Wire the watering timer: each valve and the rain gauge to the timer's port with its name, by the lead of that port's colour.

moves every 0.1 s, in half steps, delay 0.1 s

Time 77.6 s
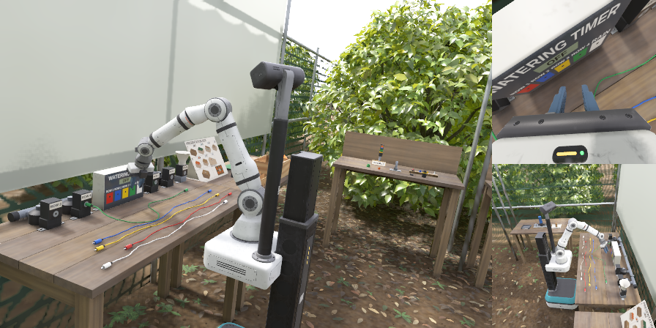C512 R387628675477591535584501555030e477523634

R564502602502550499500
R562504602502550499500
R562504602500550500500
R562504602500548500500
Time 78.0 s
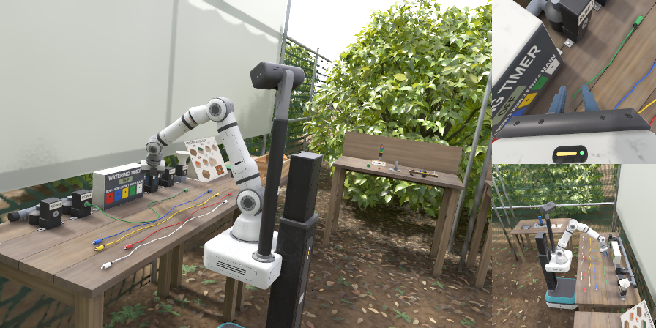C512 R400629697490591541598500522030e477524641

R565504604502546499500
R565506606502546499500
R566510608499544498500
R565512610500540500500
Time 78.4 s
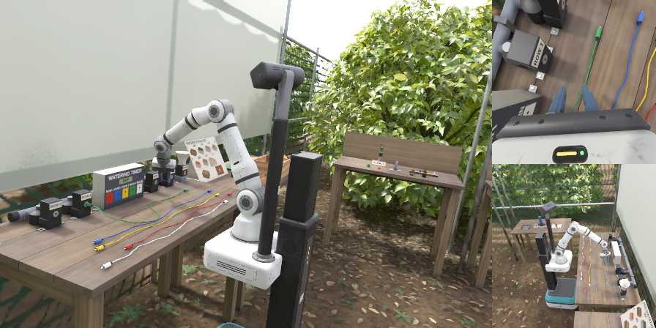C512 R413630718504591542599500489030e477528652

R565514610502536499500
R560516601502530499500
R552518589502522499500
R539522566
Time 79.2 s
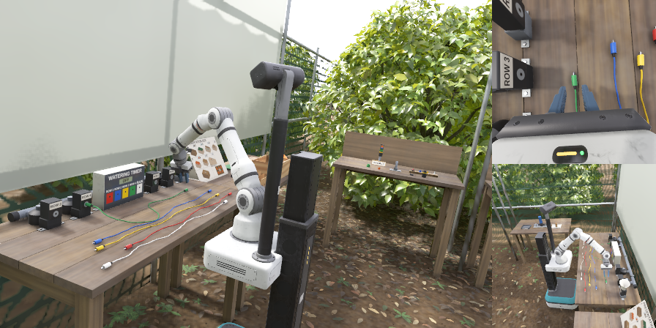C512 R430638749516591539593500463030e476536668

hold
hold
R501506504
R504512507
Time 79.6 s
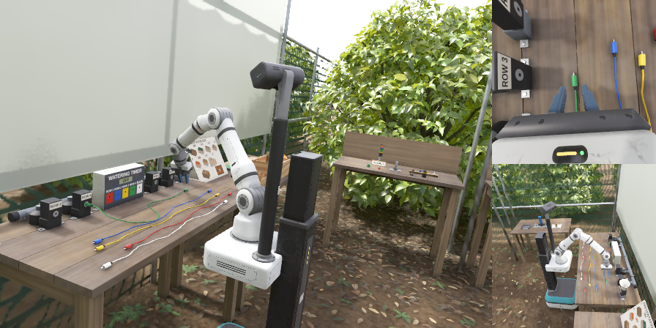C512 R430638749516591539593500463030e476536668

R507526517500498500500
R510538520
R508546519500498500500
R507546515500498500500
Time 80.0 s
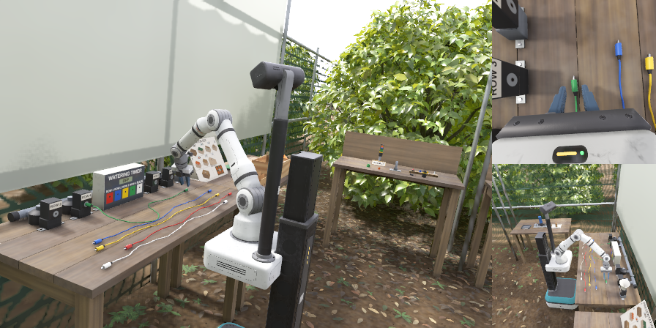C512 R431646752515591539593500464030e475539672

R505538509
R503530503
R500516500
R500508500
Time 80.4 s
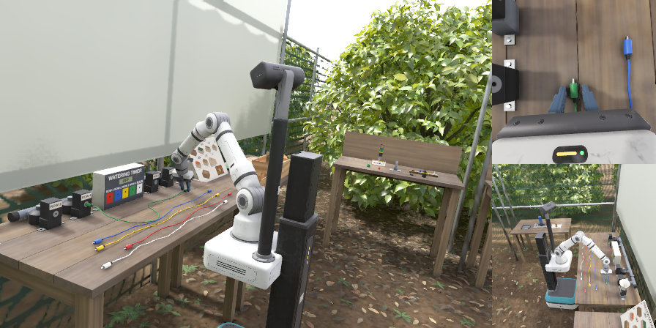C512 R432652753515591539593500464030e474542674

hold
hold
R500504500500500500470
hold
hold
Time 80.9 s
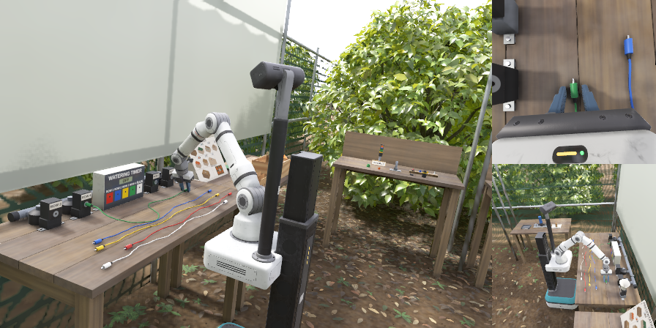C512 R432652753515591540593500464028e474542674

hold
hold
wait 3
R500496500
R499486498
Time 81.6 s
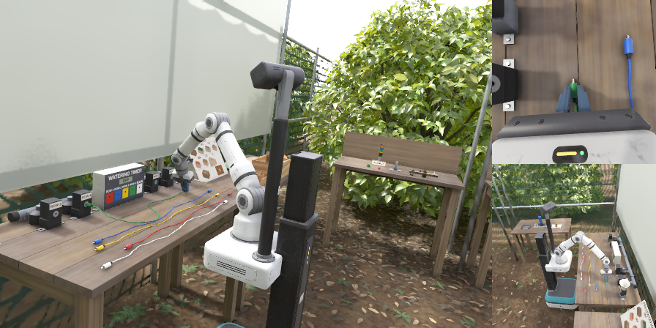C512 R432652753515591540593500464012e474542674

R498460492
R494434481500496500500
R483424457500480500500
R472430435499466498500
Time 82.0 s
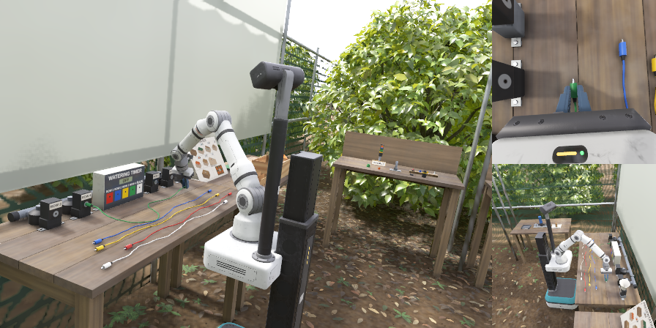C512 R431643751514591540594500467012e477536668

R464446421499454498500
R463462419500450500500
R464476421500448500500
R462480424498446501500
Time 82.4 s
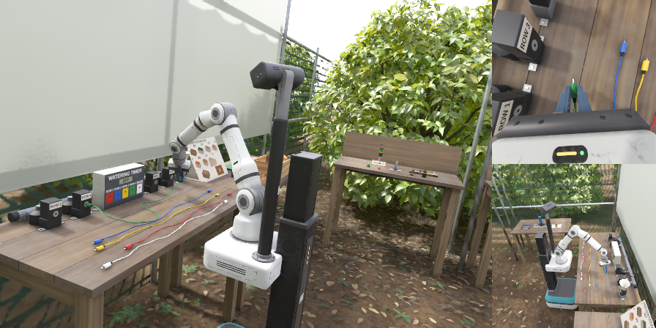C512 R424632735501590543600500499012e482527656

R464488427498446501500
R464490429498446501500
R462494428500446500500
R462496428500444500500
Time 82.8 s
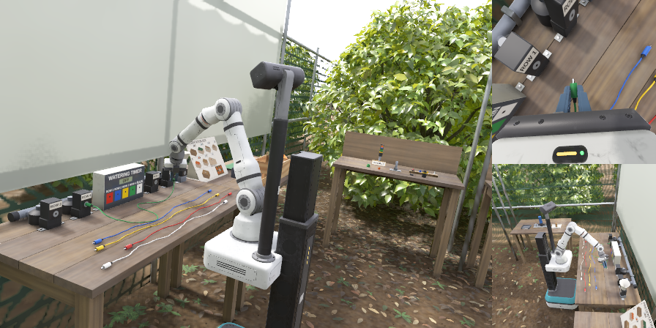C512 R417630720485591540593500537012e486522648

R459500427500444500500
R459502427498446501500
R454506424498446501500
R452510423500446500500
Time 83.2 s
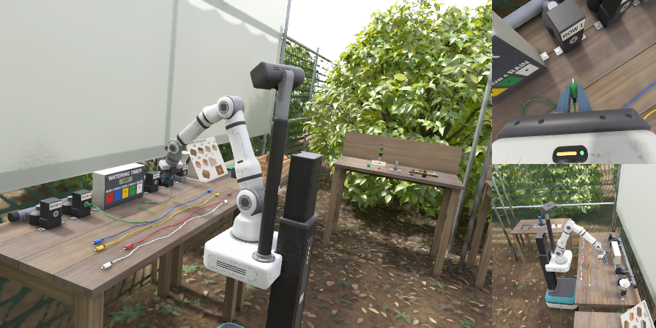C512 R408630705471591531572500569012e488520643

R447516420500448500500
R441522422500454500500
R436528434498466501500
R437532450498480501500
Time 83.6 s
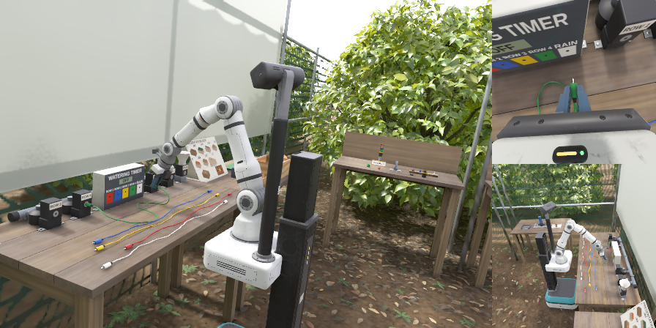C512 R397633688462591520545499589012e483522642

R446526474500490500500
R458518494
R476510503
R489504503
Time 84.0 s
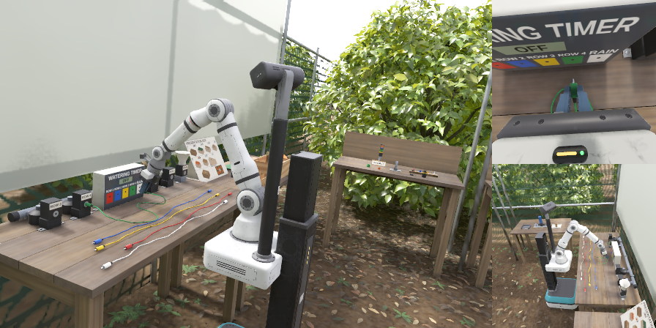C512 R387638684461591517539500592012e475526643

hold
hold
hold
R490498509
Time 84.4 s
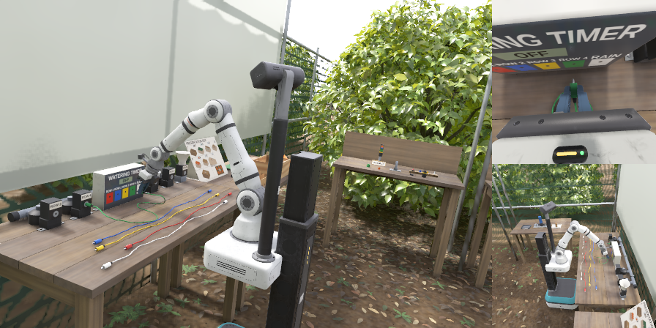C512 R386639684461591517539500592012e475526643

R480498517
R476498518
R479500515
R482498510
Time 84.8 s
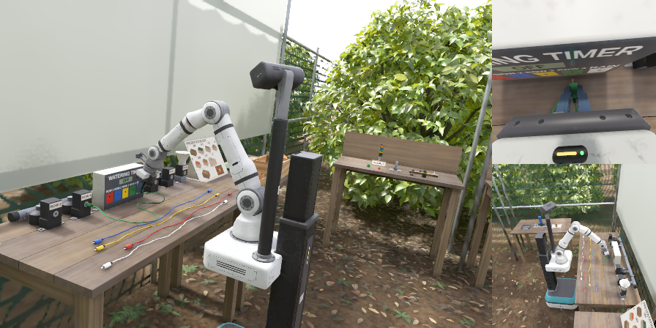C512 R382638687461591517539500592012e472528645

R484500509
R485500507
R487498506
R484498509501502502500
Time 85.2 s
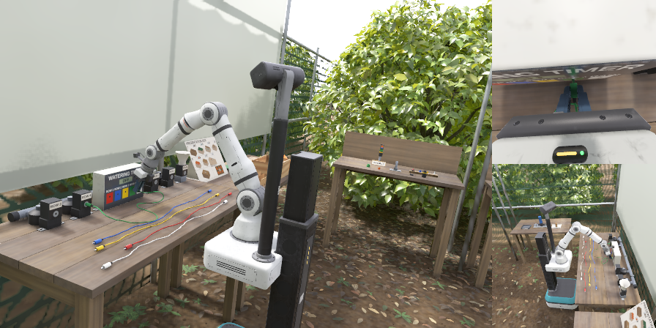C512 R379638688462591516539500592012e470529646

R482498510
R477498513
R475498514
R479500513
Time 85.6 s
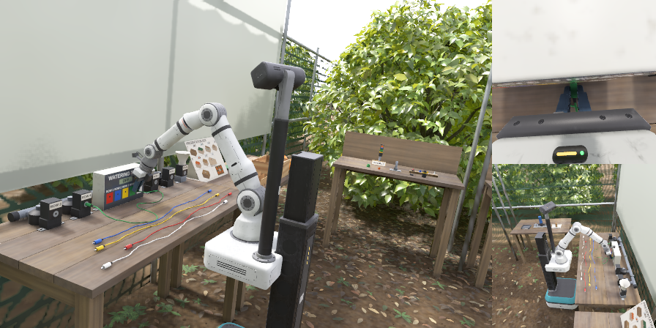C512 R378638689463591516539500592012e469531646

hold
hold
R492500507
R501500502
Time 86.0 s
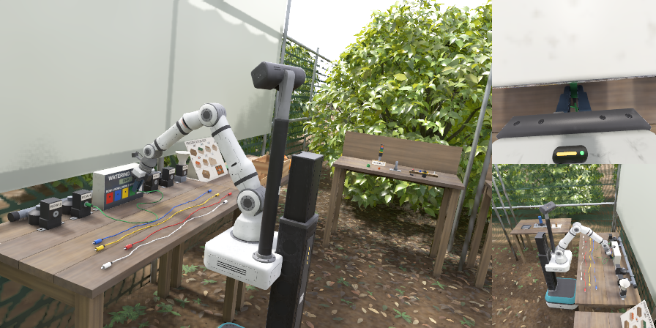C512 R378638689462591516539500592012e469530646

R504500501
hold
hold
R504500501499500498518
hold
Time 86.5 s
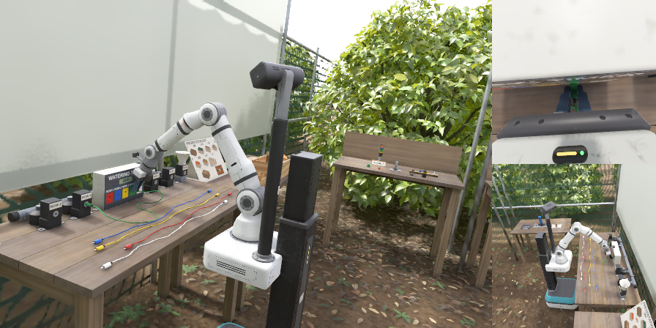C512 R378638689460590517539500592012e470530646

hold
hold
hold
hold
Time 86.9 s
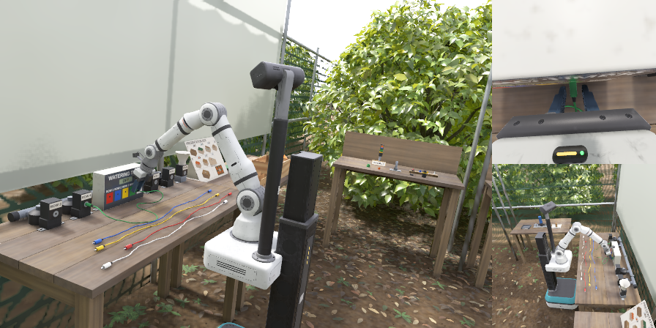C512 R379638689461591517539500592030e470530646

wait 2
R502494499
R508486500
R525470507
R547458517500502500500
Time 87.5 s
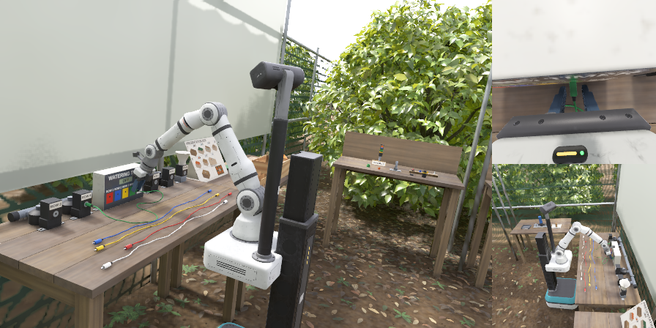C512 R380637689461591517539500592030e472528645

R573458541500514500500
R589468561500526500500
R597480573500538500500
R595488574500546500500
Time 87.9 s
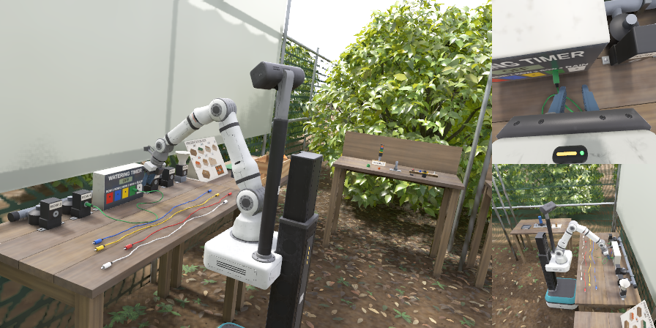C512 R395629698463590521550500587030e484522645

R591494573500552500500
R585496573500556500500
R582498569502556499500
R579500568501556498500
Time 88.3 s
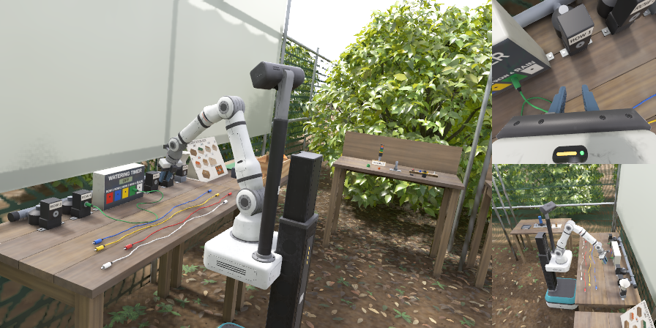C512 R413628713473590533578501563030e490520646

R578502566499556498500
R577504567500556500500
R578504564502556499500
R578504564502556499500
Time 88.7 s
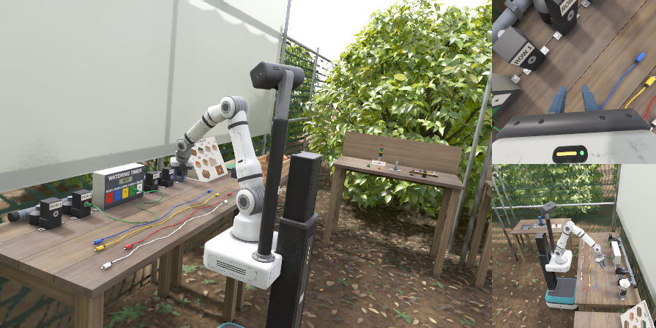C512 R429628727488591540596500528030e491521650

R579506568500556500500
R582508569500554500500
R585512573499552498500
R585512573500550500500
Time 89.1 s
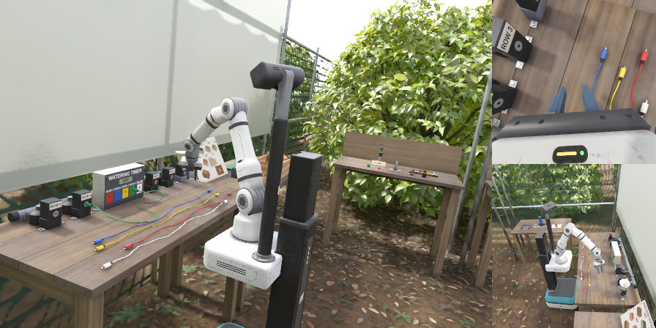C512 R445630741504591542599500489030e492524658

R582518571502542499500
R575522563502532499500
R556526548500518500500
R536528531500508500500
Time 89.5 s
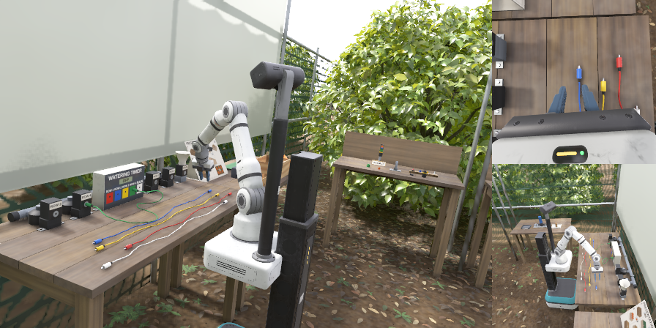C512 R461634755515591539593500463030e493528667

R517522516
R506514505
hold
hold
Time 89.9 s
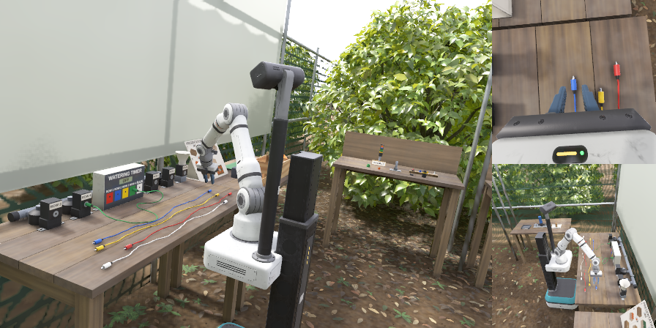C512 R464638758516591539592500461030e493529670

hold
R499508502
R502520508
R503542511500502500500
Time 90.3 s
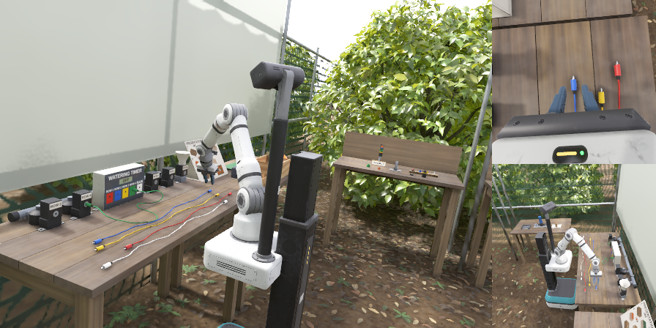C512 R464640759516591539592500461030e493530671

R504556513
R503556511
R502544508
R501526502
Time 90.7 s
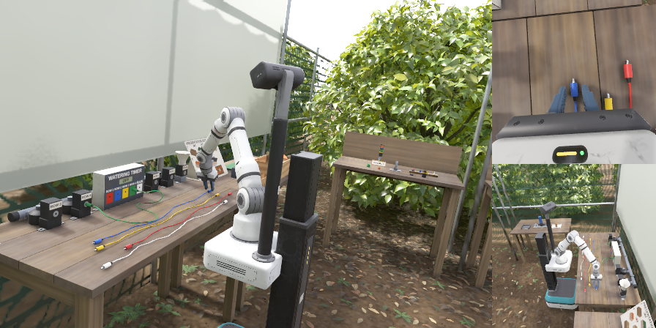C512 R465651761517591539592500460030e490535677

R500512500
hold
hold
R500504500499500498470
hold
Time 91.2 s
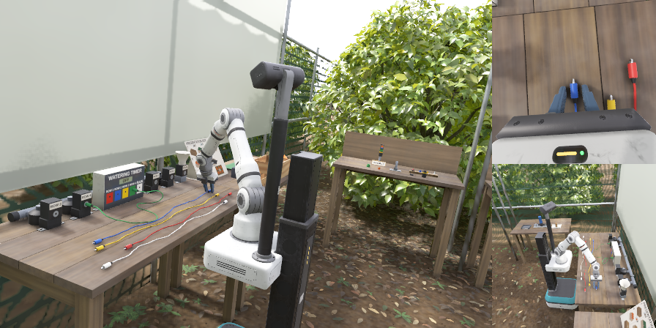C512 R465652761516591539592500460030e490536677

hold
R505504496
hold
hold
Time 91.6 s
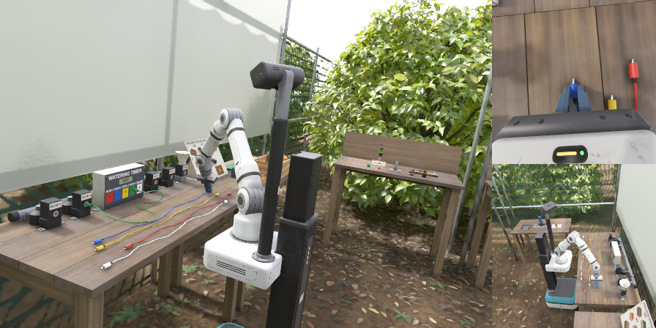C512 R465652761517590539592500461013e489536677

hold
hold
R504496499
R501486498
R495460489
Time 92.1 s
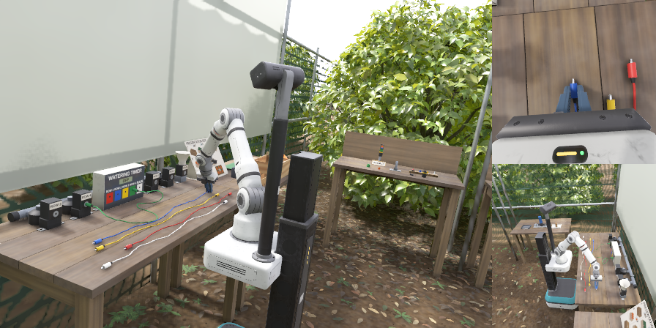C512 R465651761517591539592500460012e490535677

R484436476
R464426448500492500500
R445434422500482500500
R432450406500472500500
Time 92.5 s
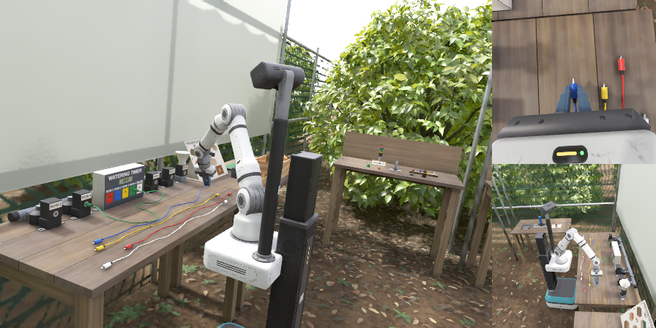C512 R458638752515590540594500466012e491528666

R428464400498464501500
R427476403498456501500
R428482407498452501500
R429486409500450500500
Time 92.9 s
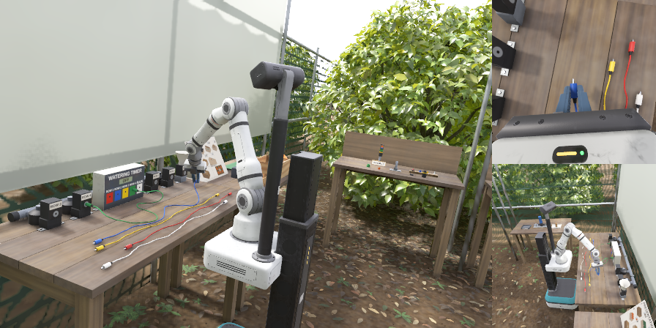C512 R444631731503590543600500494012e493521652

R431490410500450500500
R432494412498448501500
R430494414498448501500
R430496414498448501500
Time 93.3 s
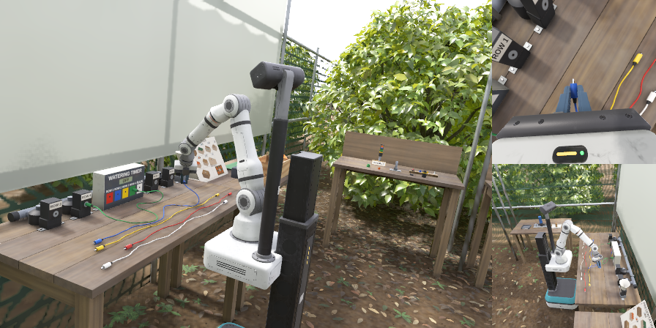C512 R430630713488590541595499530012e494518643

R430500413498448501500
R430500413498448501500
R428502413500448500500
R425504412500450500500
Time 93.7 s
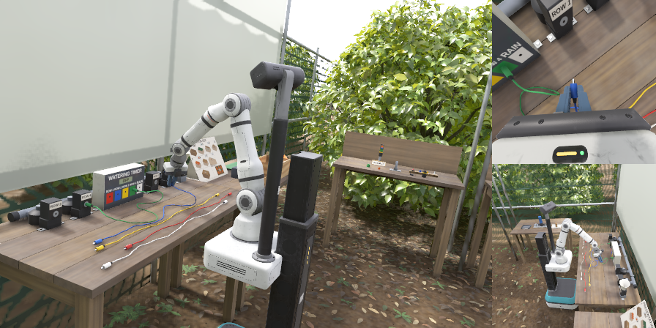C512 R416629695474591534578499562012e494517637

R423508410498450501500
R420510409498452501500
R416514408499456502500
R412516410499460502500
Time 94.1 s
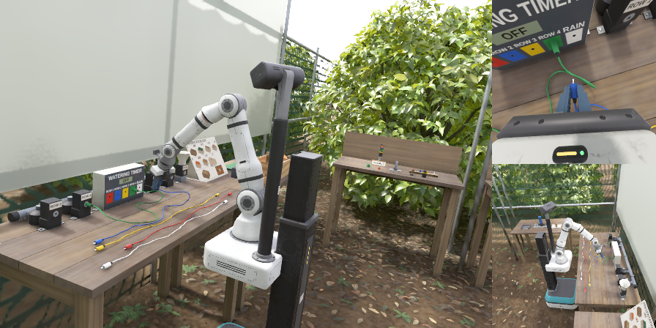C512 R400631676464591523553499585012e488518635

R409522414498466501500
R412524430498480501500
R422526450
R438522475
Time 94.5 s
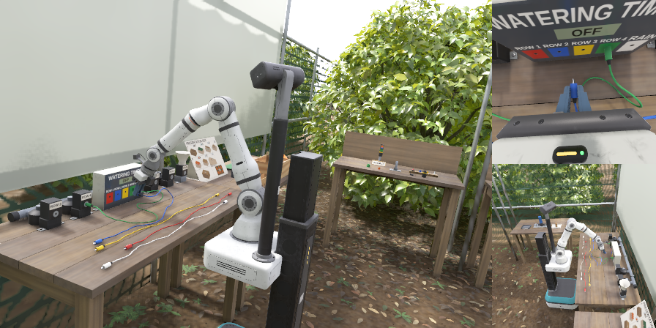C512 R383636661461591517539500592012e476523633

R454516493
R473510502
R489504503
hold
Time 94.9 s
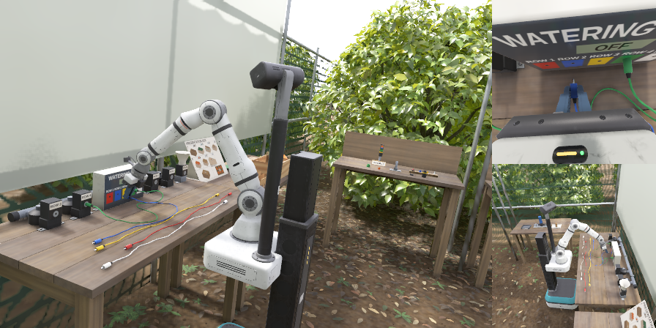C512 R376639660461591516540500592012e471526633

hold
R500500500
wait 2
R490500507
R479498515502500501500
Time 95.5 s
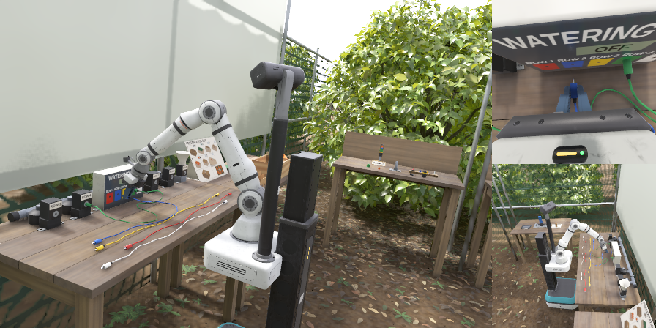C512 R375638661461591517540500592012e470527633

R476498518
R477498513
R480498510
R483500507
